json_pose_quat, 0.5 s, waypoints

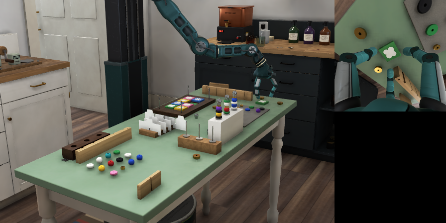R 515 322 51, 0 0 -100, -92 -40 0, 69, tips 0 -43 152, 36 21 152, -37 21 152. Base. Camera 1268 -1739 644, -52 80 -30, 84 54 -2
{"arm": {"position": [0.515, 0.322, 0.051], "rotation": [0.001, -0.836, 0.549, 0.001], "gripper": 0.069, "thumb": [0.000, -0.043, 0.152], "index": [0.036, 0.021, 0.152], "middle": [-0.037, 0.021, 0.152]}, "base": [0.000, 0.000, 0.000]}

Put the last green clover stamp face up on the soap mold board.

{"arm": {"position": [0.516, 0.323, 0.021], "rotation": [-0.001, -0.840, 0.543, 0.001], "gripper": 0.066, "thumb": [0.000, -0.040, 0.152], "index": [0.034, 0.020, 0.152], "middle": [-0.035, 0.020, 0.152]}}
